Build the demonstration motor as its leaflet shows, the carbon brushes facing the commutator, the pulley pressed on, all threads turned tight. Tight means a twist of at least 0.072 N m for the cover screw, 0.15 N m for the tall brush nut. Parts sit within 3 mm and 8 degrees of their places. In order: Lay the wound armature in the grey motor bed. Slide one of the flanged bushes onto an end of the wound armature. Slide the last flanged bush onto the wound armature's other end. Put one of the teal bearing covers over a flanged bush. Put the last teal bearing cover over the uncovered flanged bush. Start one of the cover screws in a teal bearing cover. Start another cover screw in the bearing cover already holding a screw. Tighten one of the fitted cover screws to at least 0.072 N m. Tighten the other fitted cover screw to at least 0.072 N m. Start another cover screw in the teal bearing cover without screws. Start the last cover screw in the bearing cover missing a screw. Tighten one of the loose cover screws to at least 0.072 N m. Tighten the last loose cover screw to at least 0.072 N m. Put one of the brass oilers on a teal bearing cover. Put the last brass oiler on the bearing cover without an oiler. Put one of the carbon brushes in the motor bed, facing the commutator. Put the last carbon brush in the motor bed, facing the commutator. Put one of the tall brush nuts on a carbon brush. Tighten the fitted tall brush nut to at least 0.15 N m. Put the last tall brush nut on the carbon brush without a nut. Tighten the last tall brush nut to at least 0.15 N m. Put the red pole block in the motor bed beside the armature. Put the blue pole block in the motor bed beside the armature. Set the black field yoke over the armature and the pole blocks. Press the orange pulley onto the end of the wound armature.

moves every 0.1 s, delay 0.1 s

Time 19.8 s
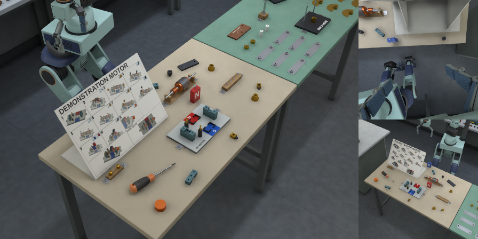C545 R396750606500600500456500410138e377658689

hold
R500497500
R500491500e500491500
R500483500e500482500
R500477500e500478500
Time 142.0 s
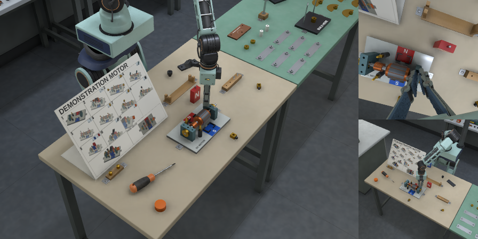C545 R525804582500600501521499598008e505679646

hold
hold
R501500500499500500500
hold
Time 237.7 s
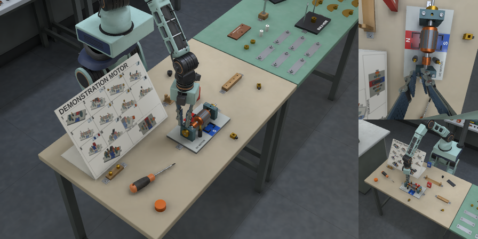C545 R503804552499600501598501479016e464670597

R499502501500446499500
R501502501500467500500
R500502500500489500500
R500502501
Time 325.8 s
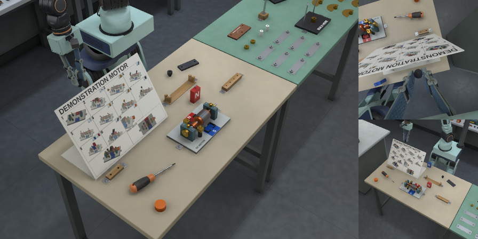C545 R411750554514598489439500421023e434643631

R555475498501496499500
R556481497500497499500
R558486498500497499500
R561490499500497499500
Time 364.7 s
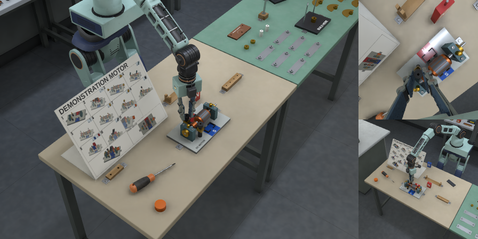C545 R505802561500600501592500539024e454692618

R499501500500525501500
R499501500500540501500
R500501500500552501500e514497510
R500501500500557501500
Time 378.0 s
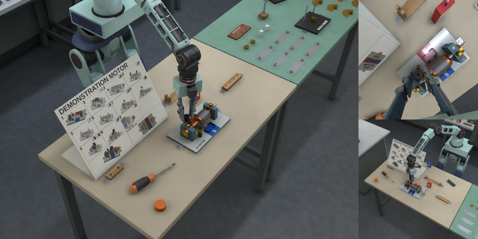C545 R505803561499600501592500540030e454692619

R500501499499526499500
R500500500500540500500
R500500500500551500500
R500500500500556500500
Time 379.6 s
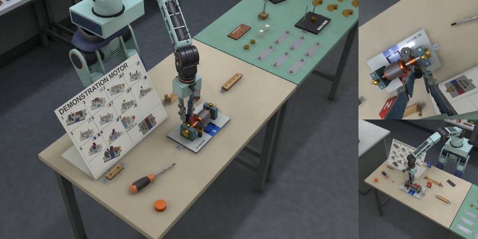C545 R505803561500600501415500447024e473693631

R500500499499559500500
R500500499500557501500
R500500499500558501500
R500500500499558501500
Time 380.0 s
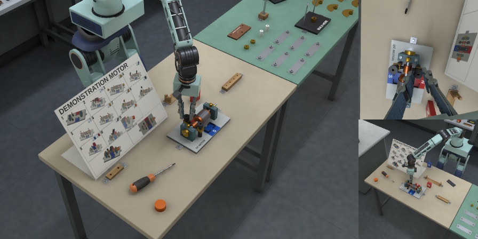C545 R505803561500600501406500533024e477695634

R500499500499557501500
R500499499500557501500
R500499499500557500500e511510507
R500499500500557500500
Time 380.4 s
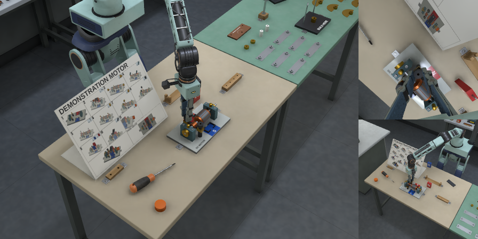C545 R505803561500600501466499594024e481698637

R500499500500558501500
R500499500500557501500
R500499500500554501500
R500499500500534500500
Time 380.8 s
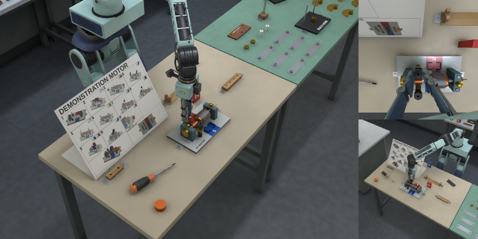C545 R505803561500600501550499587024e485701640

R500499500500512500500
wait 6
R500498500
hold
hold
R500498500500488500510
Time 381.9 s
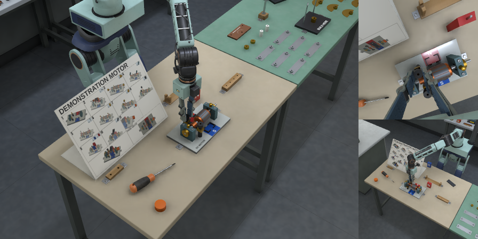C545 R505803560500600501573499568024e486702640

R500497500500475500506
R500497500500462500500
R500500500500452500500
R500501500500447500500e495494497
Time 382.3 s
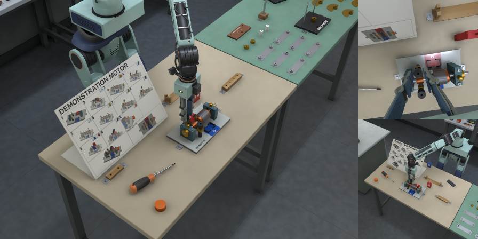C545 R505802561500600501546499589030e485701639

R500500501500446500500
R500500500500447500500
R499500500500446500500
R500500500500447500500
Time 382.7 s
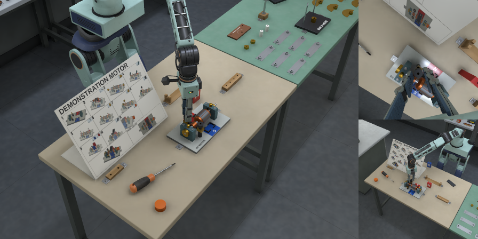C545 R505802560500600500467500594030e482698637

R500500500500446500500
R500500500501447500500
R499500500501446500500
R500500500500446500500e492495495
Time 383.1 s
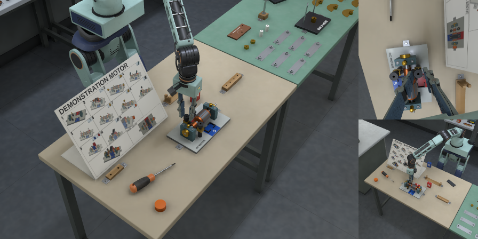C545 R505803561500600501409499541030e478695634

R500501501500451499500
R500501501500469500500
R500500499500489500500
hold
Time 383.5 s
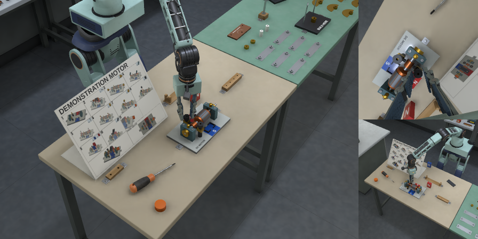C545 R505803561500600500403500474030e474693632

hold
hold
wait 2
R500501500
hold
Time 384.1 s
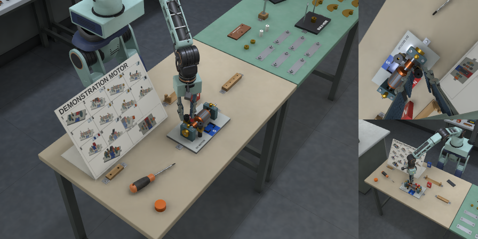C545 R505803561500600501404500473030e474693632

hold
hold
R500500500500511500470
R500500500500524500500
R500500500500535500500
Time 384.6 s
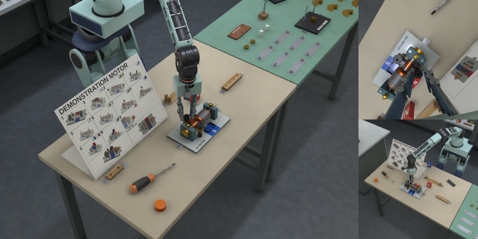C545 R505803561500600501402500480029e475693632

R500500501500543500500
R500500501500546500500
R500500500500545500500
R500500500500536500500
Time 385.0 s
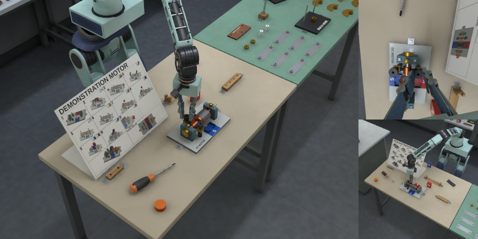C545 R505803561500600501408500540024e478695634

R500500500500528500500e507506504
R501500500500523500500
R501500500500522500500
R501500500500523501500
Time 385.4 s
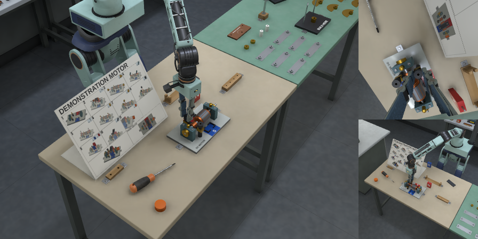C545 R505803561500600501436500577024e480697636

R501500500500523501500
R501500500500522500500
R501500500500522500500
R501500500500523500500
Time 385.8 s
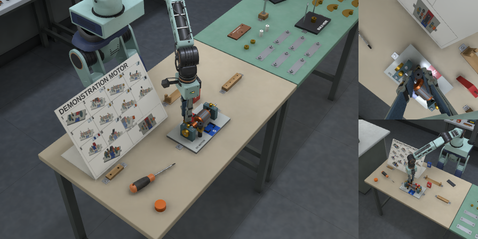C545 R505803561500600501471499596024e482698638

R501500500500521500500
R501500500500516500500
R501500500500511500500
R501500500500509500500
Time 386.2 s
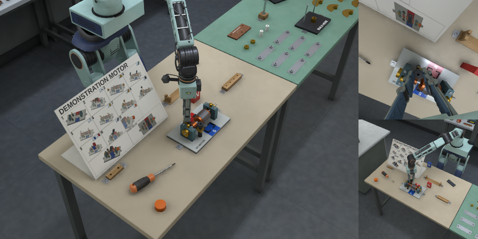C545 R505803561500600501496499600024e483699638

R500500500500499500500
hold
hold
hold
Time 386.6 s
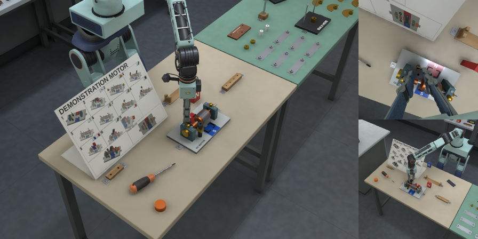C545 R505803561500600501500499600024e483699638

hold
R500500500500499500510
hold
hold
hold
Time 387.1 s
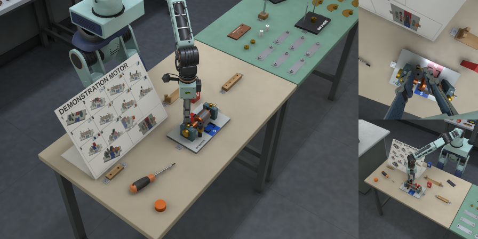C545 R505803561500600501499499600034e483699638

R500499500
R500490500500497500500
R500480503500492500500
R502476513500478500500
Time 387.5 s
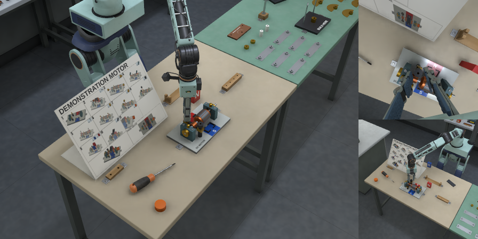C545 R505799561500600500493500600034e483696639

R506478525500463500500
R508486531500454500500
R507494532500451500500
R506498531501451500500
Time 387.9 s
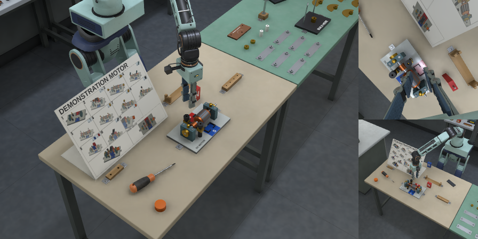C545 R507792572500600500441500581034e481686645

R506498530501451501500
R506498529500450501500
R506499529501450500500
R507499530501450500500e492484509
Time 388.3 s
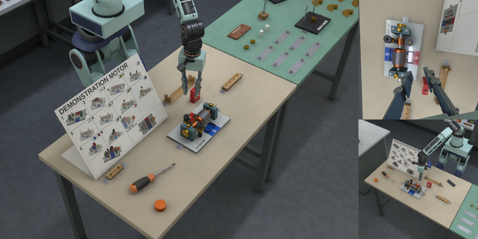C545 R510792585500600500402500518034e478676651

R507498530501451500500e492485510
R507499533500452500500
R507501535500453500500
R506508528501463501500
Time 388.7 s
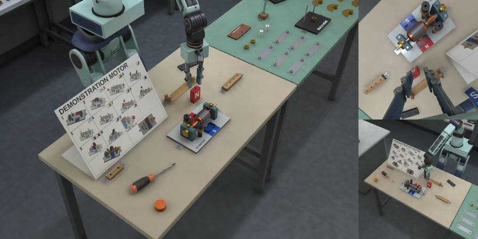C545 R513791599500600500416500446034e474669655

R504514518501475501500
R502513508501488500500
R500506502
R500501500500500500500
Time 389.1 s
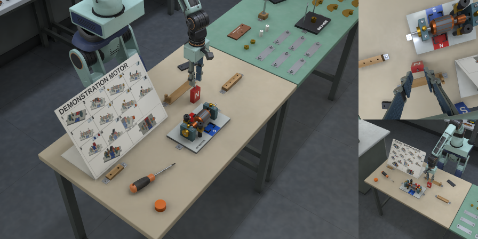C545 R515796606500600501438500422034e473668656

hold
R500500500
hold
R500500500500500500524
R500500500
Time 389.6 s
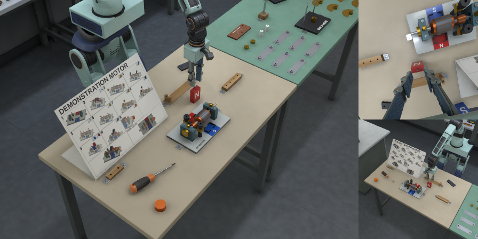C545 R515796606500600501438500422036e473668656

hold
hold
R500501500
R500509500500501500500
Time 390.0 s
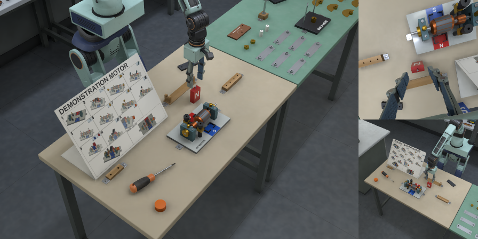C545 R515796606500600501438500422058e473668656

R501518501
R501524501500501500500
R501525500
R500522500
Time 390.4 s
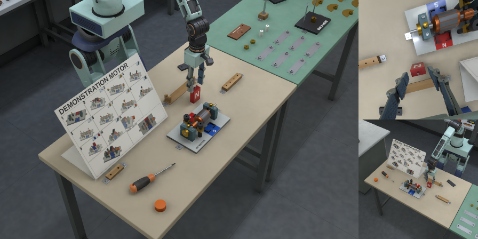C545 R515804606499600501437500423058e475671654

R500515500
R500507500
hold
hold
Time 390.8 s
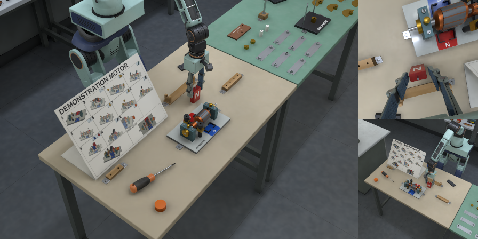C545 R515810606500600501437500423058e478675652

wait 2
R500500500500500500460
R500500500500500500460
R500500500500500500460
R500500500500500500460
R500500500500500500490
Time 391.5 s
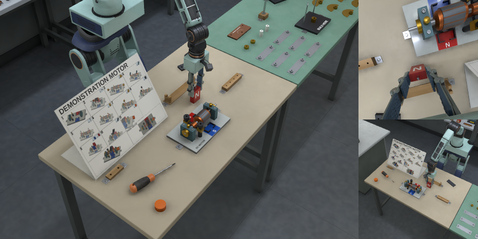C545 R515810606500600501437500423044e478675652

R500500500500500500490
R500495499500500500490
R500485496
R499475486
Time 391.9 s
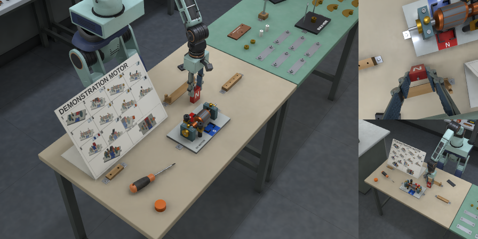C545 R515809606499600501437500423044e477675652

R498471470
R497473456
R496476445500499500500
R496484446
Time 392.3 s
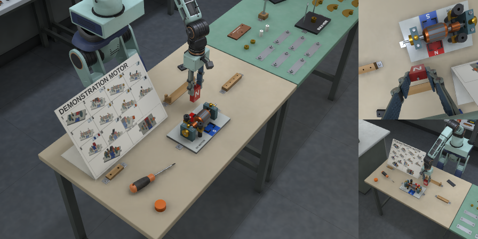C545 R514798594499600501437500423044e474674649

R496497452499499499500
R498511467
R500520485
R501519497
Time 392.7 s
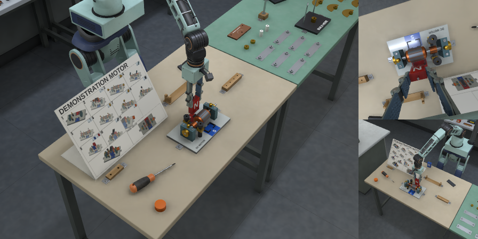C545 R512797574500600502438501422044e472683637

R500510501
R500502502
hold
hold
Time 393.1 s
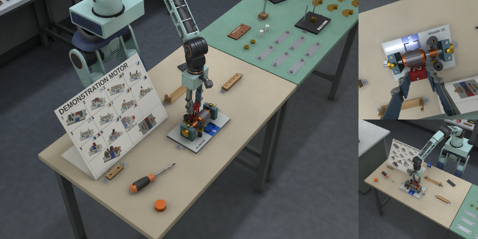C545 R513803573500600501438500422044e473686636

R500498500
hold
R500498500498500499500
R500499502493500497500
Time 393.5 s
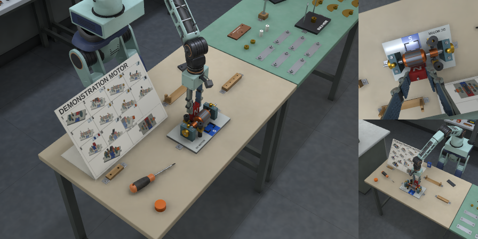C545 R513803573500600500438500422044e473686636

R499499503491500496500
R498500503494500497500
R499502502498500499500
R500501503
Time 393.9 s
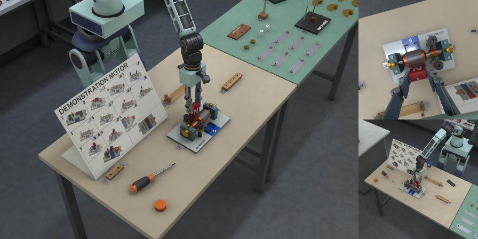C545 R512804574505599490438495422044e472680640

R500499505
R499499503501500500500
R500501501503500501500
R501502499505500502500
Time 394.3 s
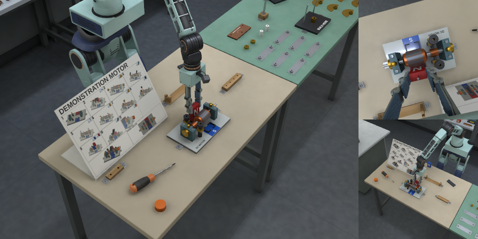C545 R512804575505599490438496422044e473680640

R501503498505500503500
R501503497505500503500
R501504497505500502500
R500505498
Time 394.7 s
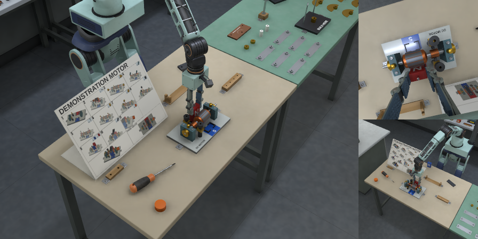C545 R513805573500600498438499422044e474685637

R500506499501500500500
hold
hold
hold
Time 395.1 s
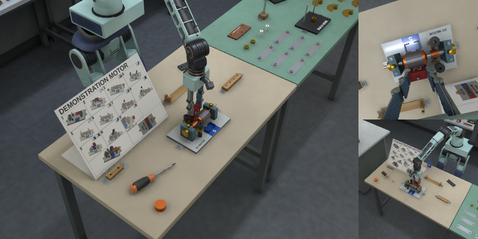C545 R513805573499600500438500422044e474688635

R499504499
R499501499
R499496499
R499492500
R499492500
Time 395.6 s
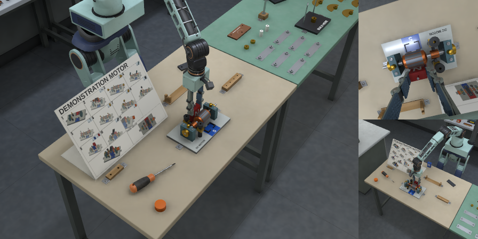C545 R513805573500600500438500422044e474688635

R500495500
R500498500
hold
hold
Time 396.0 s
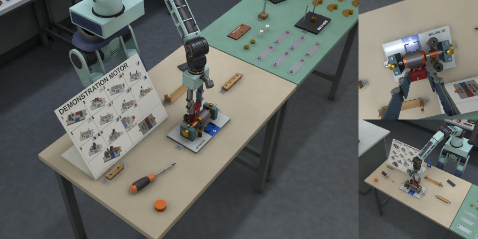C545 R513803573500600500438500422044e473687635

hold
hold
R500498501
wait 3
R499498501498500498500
R498499502493500496500
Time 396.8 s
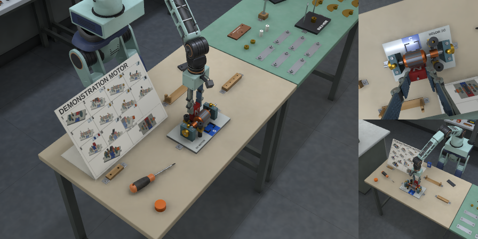C545 R513803573500600500438500422044e473686636

R498498504489500495500
R498499504492500497500
R499501503497500499500
R499502502
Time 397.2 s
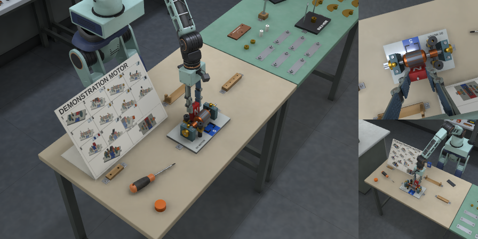C545 R512803574506599488438494422044e472679641

R499500505
R499499506
R500500503
R501501499502500501500
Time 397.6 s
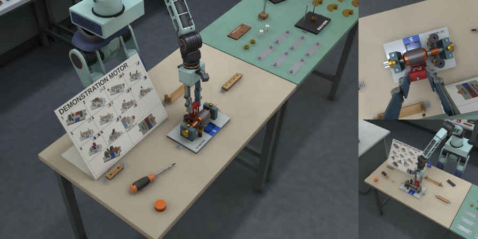C545 R512804576506599488438494422044e472678641

R501502496504500502500
R502503495505500502500e504513493
R502503495504500502500
R502504495503500502500
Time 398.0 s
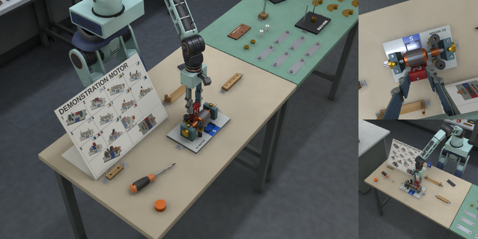C545 R513804575503600496438499422044e473683638

R501504495503500502500
R501505496502500502500
R500506497
hold
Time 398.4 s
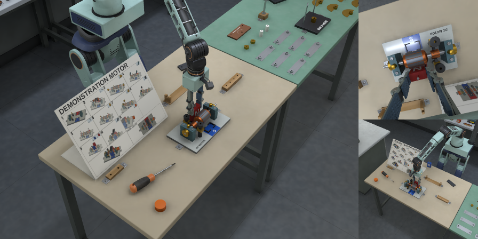C545 R514805573500600501438501421044e474688635

hold
R500504499
R500501499
R500496499
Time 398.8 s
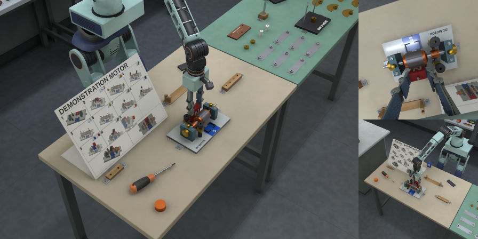C545 R513805573500600501438501421044e474688635

R499492499
R500491499500500500500
R500495500
hold
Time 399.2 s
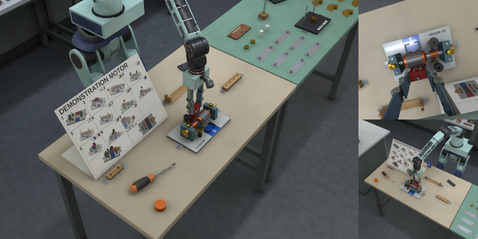C545 R513803573500600501438500422044e474687636

hold
R499498501499500499500
R499498502495500498500
R498498503492500496500
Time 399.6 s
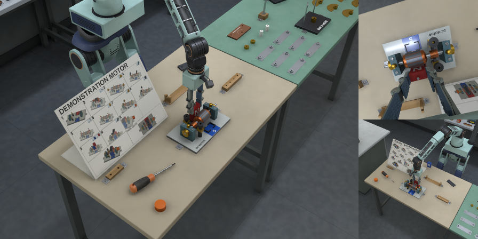C545 R513803573501600499438500422044e474687636

R497498504491500496500
R496499504492500496500
R498501503495500498500
R499502503497500499500
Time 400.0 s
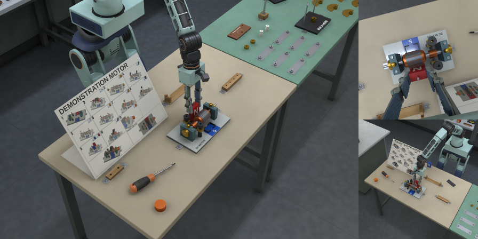C545 R512803574507599486438494422044e472679641

R500501503
R499499505
R499498506
R499500504502500501500
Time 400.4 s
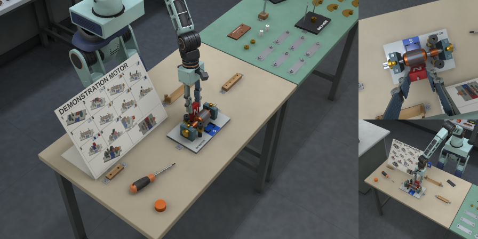C545 R512804576508598484438492422044e473677643

R500501502503500502500
R500503500505500502500
R501503499506500502500
R501502498506500503500
